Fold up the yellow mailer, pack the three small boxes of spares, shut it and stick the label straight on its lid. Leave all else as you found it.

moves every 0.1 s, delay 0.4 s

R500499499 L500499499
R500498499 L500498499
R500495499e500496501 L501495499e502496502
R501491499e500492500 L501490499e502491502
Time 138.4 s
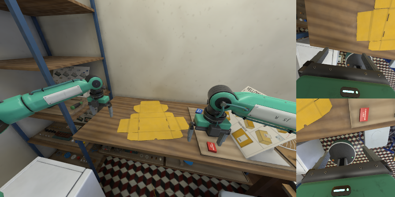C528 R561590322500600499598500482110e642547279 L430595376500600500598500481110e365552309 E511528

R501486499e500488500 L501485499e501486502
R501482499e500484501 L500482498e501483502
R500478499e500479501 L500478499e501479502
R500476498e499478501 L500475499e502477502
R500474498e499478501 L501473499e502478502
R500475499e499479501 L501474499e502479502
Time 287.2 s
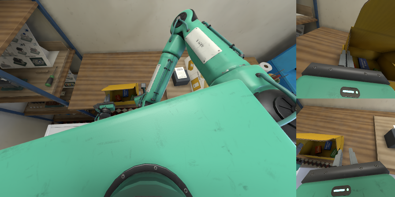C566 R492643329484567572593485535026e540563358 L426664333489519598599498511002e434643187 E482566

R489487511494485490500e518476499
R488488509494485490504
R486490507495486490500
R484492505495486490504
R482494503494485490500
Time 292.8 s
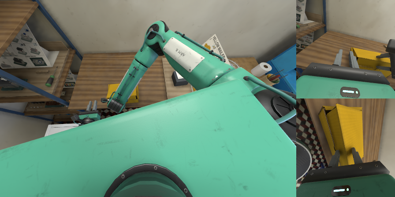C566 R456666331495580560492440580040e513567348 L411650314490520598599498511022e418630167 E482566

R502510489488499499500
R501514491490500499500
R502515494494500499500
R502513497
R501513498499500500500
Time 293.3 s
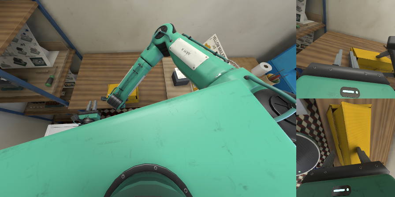C566 R457668327495589544490455589071e521571350 L411649313490520598599498511022e418630167 E482566

R501511499
R501506499
R501502499
hold
hold
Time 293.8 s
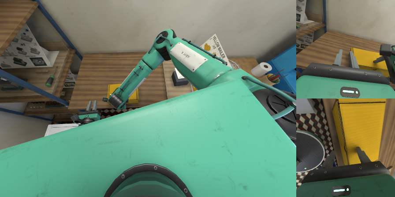C566 R457676325496593537490462592070e523576350 L411649313490520598599498511022e418630167 E482566

R502485498 L501486503
R502471495e501480506 L500473506
R502466486 L501470506
R502470475 L501475505
R502481469 L501484502
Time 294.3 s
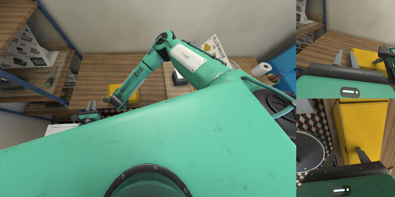C566 R457676325496593537490462592070e522577349 L411649314490520597599498511022e418630167 E482566

R502494472 Le495499503
R502499483
R502500494 L502499500
hold
hold
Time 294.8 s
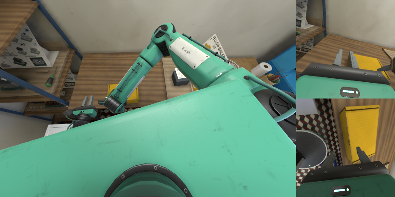C566 R457663314496593537490463592070e520570350 L410637316490520598599498511022e410630170 E482566

hold
R501499499
B500500498
B500500493
B501500485
B501500476
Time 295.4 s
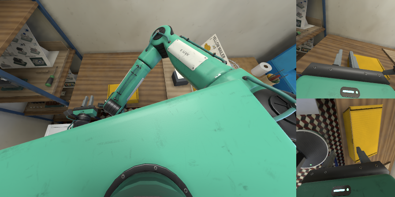C566 R458663312496593537490462592070e518572349 L411637316490520598599498511022e410630170 E482566

B501501468
B501501460
B502501453
B502501447
B502501440
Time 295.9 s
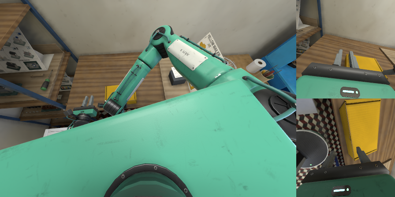C566 R458663312496593537490463592070e517572349 L411637317490520598599498511022e411630169 E482566

B502501435
B503501430
B503501426
B503501423
B503501418
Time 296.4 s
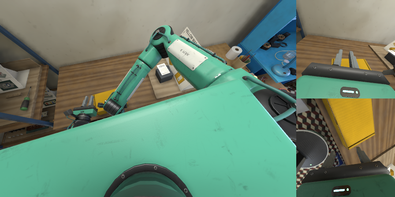C566 R458663312496593537490463592070e515571349 L411637317490519598599498511022e412630167 E482566

B503501418
B503501416
B503501416
B503501418
B503501418
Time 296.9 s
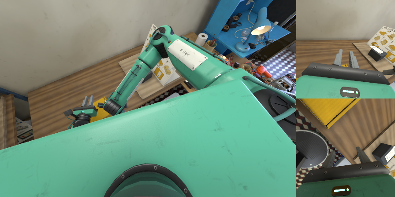C566 R458663312496593537490463592070e515571349 L411637316490520598599498511022e412630167 E482566

B503501422
L501499499 B503501424
B502501430
B502501433
B502501439
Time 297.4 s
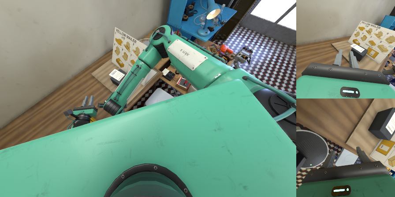C566 R458663312496593537490463592070e514572349 L411637316490520598599498511022e412630167 E482566

B502501444
B502501452
B502500459
B501500466
B501500474
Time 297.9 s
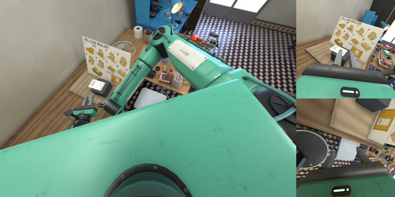C566 R458663312496593537490463592070e516572349 L410637316490519598599498511022e411630168 E482566

B501501482
B500501491
hold
hold
hold
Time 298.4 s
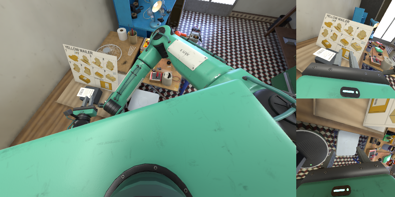C566 R458663312496593537490463592070e517572349 L410637316490520598599498511022e410630169 E482566

hold
hold
hold
hold
E508497
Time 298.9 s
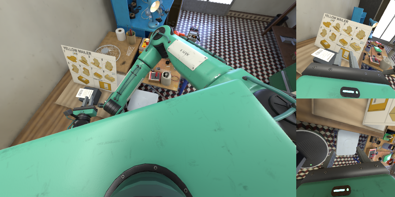C566 R458663312496593537490462592070e518572349 L410637316490519598599498511022e410630170 E482566

E531490
E565480
E598470
E621463
E629461
E621463
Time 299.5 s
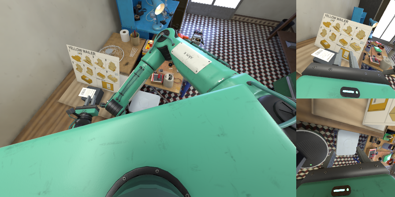C565 R463663314499593537496462593070e526572347 L416637322496519598600498504022e405630176 E486565

E597470
E561481
hold
hold
hold
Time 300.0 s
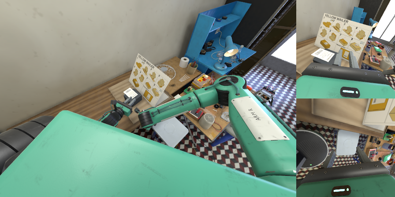C554 R515666318521593531551462577070e585575308 L482640352554520582584498445022e388633239 E522554

hold
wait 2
L498500503504503502500
L495500509508507504500
L493501513510509505500
L493501513511510506500
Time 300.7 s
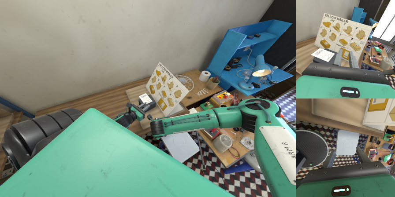C551 R528667314525593528562462569070e596575293 L500641352566520572574498433022e390634256 E531551

L493501513513510506500
L492501514513511506503
L492501514513511507500
L492502515513511507500
L492502515513511507500
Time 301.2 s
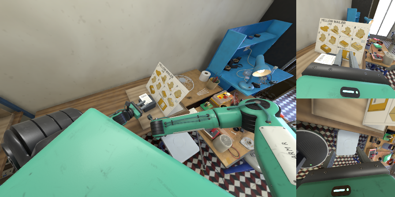C551 R528667314525593528562462569070e596575293 L498642357573515566565512425022e382628266 E531551

L492502515513511507500
L491502514513511506500
L491502513513511506500
L491502514513511507500
L492503514513511507504
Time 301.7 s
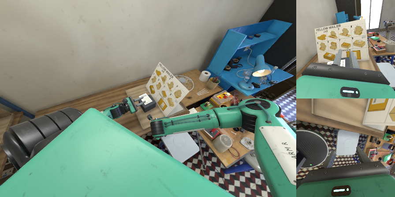C551 R528667314525593528562462569070e596575293 L493643366584510553546538420025e375620280 E531551

L492503514513511507500
L491502514513511507500
L491502514513511506500
L491503514513511506500
L491503514513511507500
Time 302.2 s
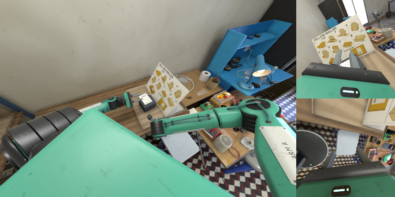C551 R528667314525593528562462569070e596575293 L488645374593510537523562425029e372613293 E531551

L491503514513511507500
L490504513512511507500
L490503514512511507504
L490503514513511507500
L490503514513511507500
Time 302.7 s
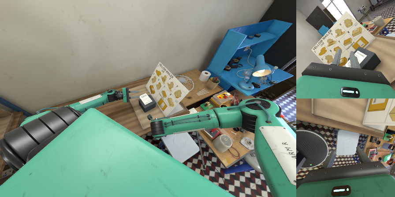C551 R528667313525593528562462569070e596575293 L483647382597514520500580440029e374609303 E531551

L490504514513511507500
L490503515513511506500
L490504515513511506500
L490504514513511507500
L491503513512510507500
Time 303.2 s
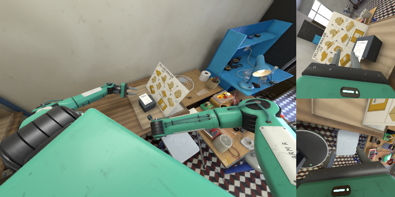C551 R528667313525593528562462569070e596575293 L478650391597524504479591463033e378607313 E531551

L492503512511509506503
L493502511510508505500
L493502509509507504500
L496500504505504503500
L499499500
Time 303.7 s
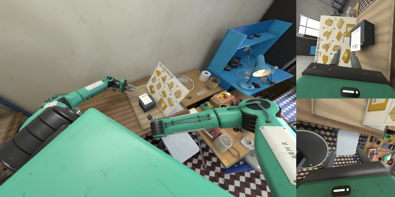C551 R528667313525593528562462569070e596575293 L473653399593536491463593491033e384606322 E531551

hold
hold
hold
hold
L502499498
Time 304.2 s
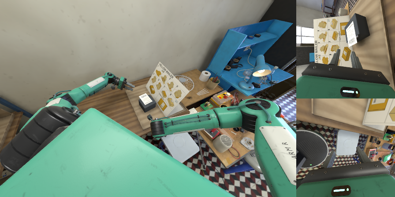C551 R528667313525593528562462569070e596575293 L470654403589543487457590506036e387605326 E531551

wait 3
L505507497500500495500
L510517496499500491500
L515527495498500487500
L516528495498500486500
L518528494498500486500
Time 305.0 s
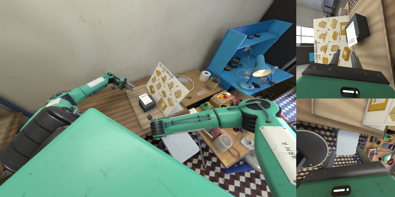C551 R528667313525593528562462569070e596575293 L470654403589543487457590506036e387605327 E531551

L519522495499499487491
L521515495499499490500
L522509495499500493481
L520503495500500496500
L518500496
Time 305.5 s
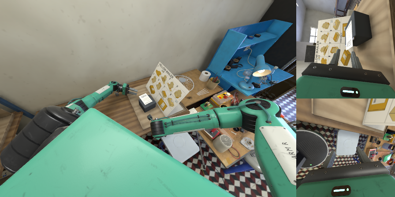C551 R528667313525593528562463569070e596575293 L477667401597521486479598503036e401620326 E531551

L511499497
hold
L500498499
L500498499500500500484
hold
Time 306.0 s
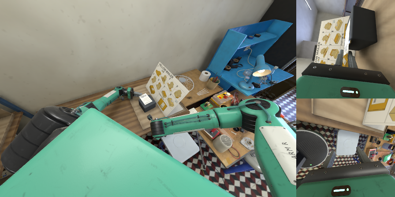C551 R528667313525593528562463569070e596575293 L488673400599509486491600502016e412626326 E531551

hold
hold
L500498499
L498491501499500502500
L496483505499500503500
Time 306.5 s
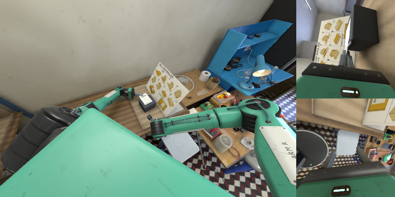C551 R528667313525593528562462569070e596575293 L489672400599508486492600502001e412626326 E531551

L492476511500500505500
L491473514500500505500
L490473515500500505500
L490477514500500504500
L494485508
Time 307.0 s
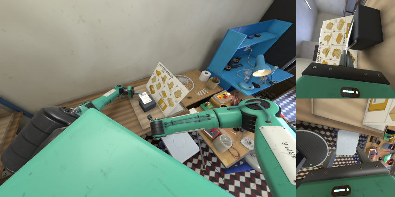C551 R528667313525593528562463569070e596575293 L488668401599510486490600502000e411625326 E531551

hold
hold
hold
L504491492
L507483485
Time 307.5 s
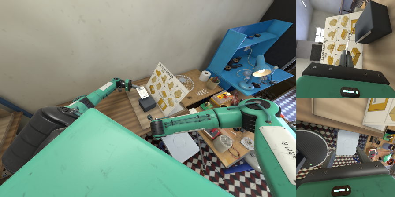C551 R528667313525593528562462569070e596575293 L483658408598516486484599502000e405618330 E531551

L509477479
L510475477e482498487
L509478480
L508483485
L504490491
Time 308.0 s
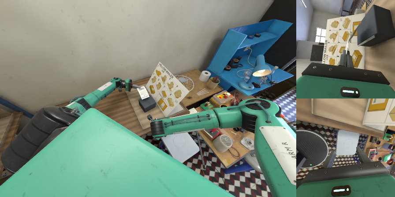C551 R528667313525593528562463569070e596575292 L485653404598516486484599502000e402618328 E531551

hold
hold
hold
B500500502
B498498507
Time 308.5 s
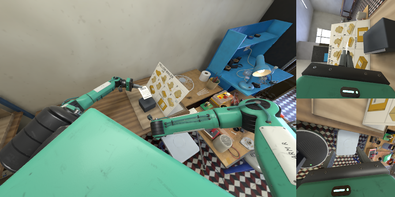C551 R528667313525593528562463569070e596575293 L489645397598516486484599502000e394616323 E531551

B497496516
B495495525
B494494533
B492491540
B490489548
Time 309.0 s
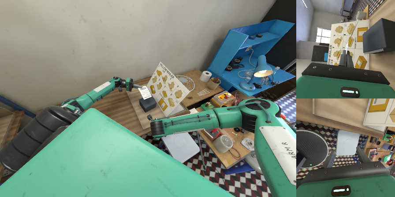C551 R528667313525593527562463569070e596575292 L489645397598516486484599502000e394616323 E531551

B489488555
B488487562
B488485567
B487485571
B486484575
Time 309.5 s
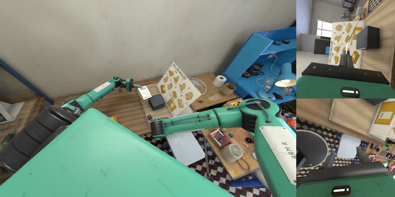C551 R528667313525593527562463569070e597575291 L489645397598516486484599502000e395616325 E531551

B485483579
B485482581
B485482583
B485481584
B485482582
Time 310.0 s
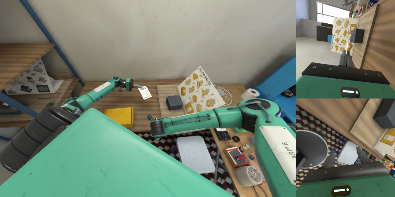C551 R528667313525593527562463569070e598575290 L489645397598516486484599502000e396616327 E531551

B485482582
B485482580
B486483575
B486484573
B487486567
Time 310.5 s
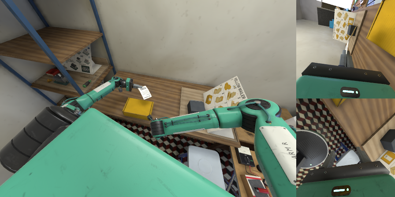C551 R528667313525593527562463569070e598575290 L489645397598516486484599502000e397616327 E531551

B488487562
B490488555
B491489549
B492491542
B493493534
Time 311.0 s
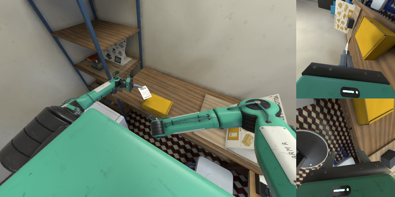C551 R528667313526593528562462569070e598575291 L489645397598516486484599502000e396616326 E531551

B495495526
B497496517
L501499499 B498498508
hold
hold
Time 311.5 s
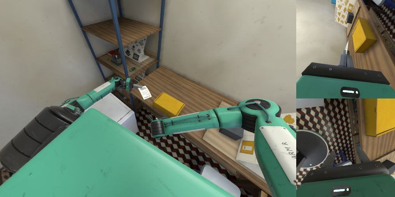C551 R528667313525593528562462569070e597575292 L489645397598516486484599502000e395616325 E531551

hold
R502498500500500500495 L501499498500499500500
R511494507500499503500 L508500496500495500500
R521489515500499506492 L515500494501489501500
R530488523501498508500 L521501493501485501500
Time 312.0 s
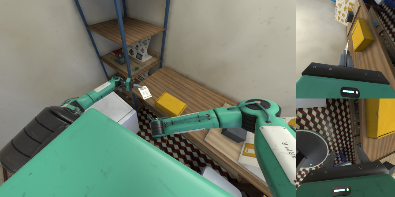C551 R528667313525593528562463569070e596575293 L489645397598516486484599502000e394616323 E531551

R535488529501498510493e538484480 L524502493501482501500
R535490532500498510500e536485479 L524502493501481501500
R535490533500498510493e533488478 L523502493501481501500
R535490533501498510500e530489478 L522503492501481501500
R535490533501498510493 L522502492501481501500
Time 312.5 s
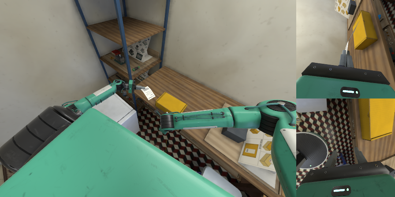C551 R538663321516595528564468570050e607571288 L496646395598517504483599500000e391618318 E531551

R536490533500497510500 L523502492501481501500
R535490532500497510493 L523501493501482501500
R535490532501498510500 L522501493501481501500
R534490532501498511493 L520502493501481501500
R534490532500498510500 L518504493501480502500
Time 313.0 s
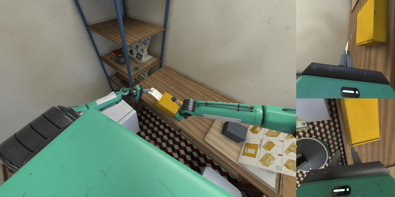C551 R556658340497596529566481572036e624564277 L508648392591519538482598494000e388620312 E531551

R533491530500498509496e503510494 L519505491501481502500
R528491525501498508500e500511498 L520505489501481502500
R521493518501498507500e499511499 L519505489501481501500
R511496509e498508500 L519506489501481501500
R504498502 L518507490501481501500
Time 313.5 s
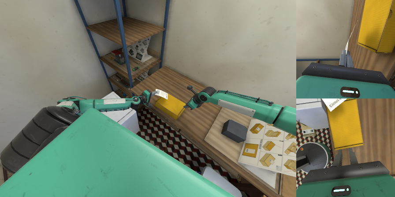C551 R574653358477593529566493575018e631566269 L519650388572520567483598490000e392612326 E531551

L518507489501481501500
L517508489501481501500
L517508489501481501500
L517508488501481501500
R499499499 L517508487501481501500
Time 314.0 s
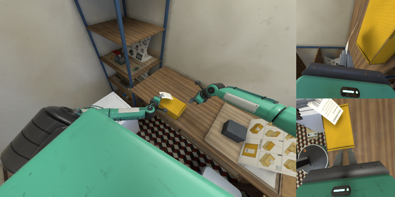C551 R582651365469591529565498576018e631570268 L530654383544520588485598485000e411629322 E531551

L517508487501481501500
L517508487500482501500e554510486
L516508487500482501500
L513507489501485501500
L510505490501488501500
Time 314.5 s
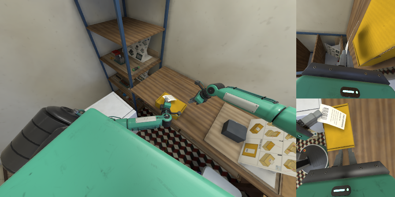C551 R582651365469591529565497576018e631570268 L539659377510519598489598482000e438643311 E531551

L504502494
L501500498500498500500
L499499500
hold
hold
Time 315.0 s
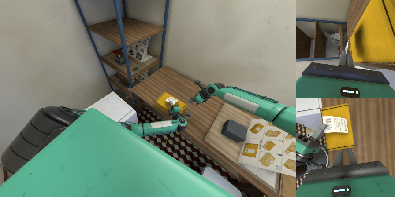C551 R582650365469591529565497576018e630569268 L546662372483518597492598481000e462646304 E531551

hold
L498499500
R498499499 L497499500
hold
hold
hold
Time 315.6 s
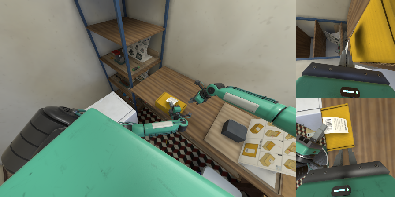C551 R582650365469591529565497576018e630570268 L546662372482518597492598480000e464646303 E531551

R488504509 L498511498
R475509519 L496521497
R464513526e467514528 L496523498
R460515529e460514532 L497519499
R461520528e457517529 L498510499
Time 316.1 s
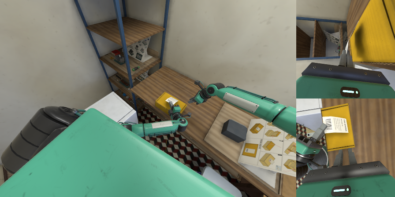C551 R581651366470591529565497576018e630570268 L546663372482518597492598481000e463646303 E531551

R466525525e456523524
R480529514e466525515 L499499499
R492531504e477523506
R499525500e485519502 L500499499500499500500
R500518498e490514501
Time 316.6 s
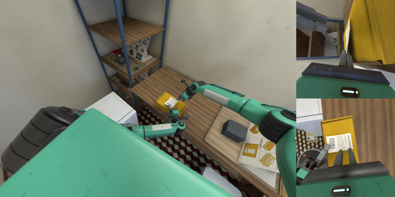C551 R563660380469591529565498576018e613577282 L545672371482518597492598481000e464647301 E531551

R500513498
R500511499
R500507499500500500500
L500498499
hold
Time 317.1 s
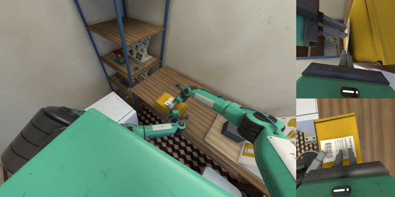C551 R559674383469591529565497576018e602586286 L545672371482518597493598480000e464647301 E531551

hold
R500505499
R500504499 L500498499500500499510
R500503499 L500498499500500499508
hold
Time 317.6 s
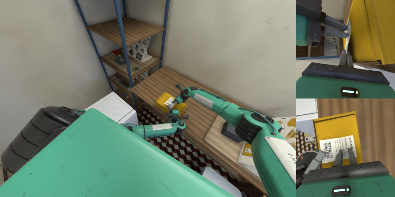C551 R559675384469591529565498576019e601588286 L545673372482518597492598480000e464647301 E531551

hold
L499499497
L502497485
R499499499 L502492473
R495493493 L492482473
